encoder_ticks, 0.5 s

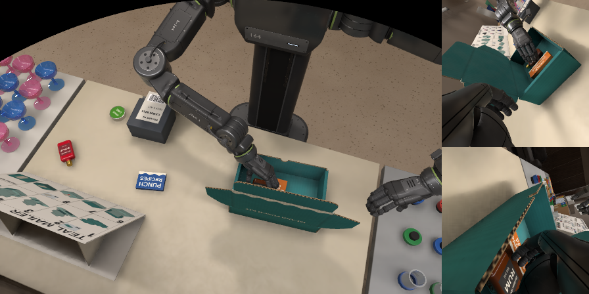R joints 73 22 -94 95 60 -35 -23, 516 83 28, 46 7 -88, -11 99 3, 50, tips 13 8 105, 17 71 106, 3 70 106, -10 71 102, -23 73 92. L joints 102 80 -107 89 130 -56 -84, 517 393 152, 32 -1 -95, -26 96 -9, 62, tips 13 -3 104, 18 -77 105, 3 -77 105, -10 -77 102, -23 -78 91. Torso joints 692. Base. Camera 900 115 942, -45 -18 -87, -33 94 -2
2877,2294,976,3125,2736,1644,1784,50,13,8,105,17,71,106,3,70,106,-10,71,102,-23,73,92,3212,2954,828,3064,3528,1413,1088,62,13,-3,104,18,-77,105,3,-77,105,-10,-77,102,-23,-78,91,692,0,0,2048

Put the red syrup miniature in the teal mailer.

2971,2360,1044,3236,2780,1534,1871,66,13,0,105,17,79,106,3,78,106,-10,79,102,-23,79,90,3212,2954,828,3065,3527,1413,1089,62,12,-3,105,18,-77,105,4,-77,105,-11,-77,102,-23,-78,90,692,0,0,2048
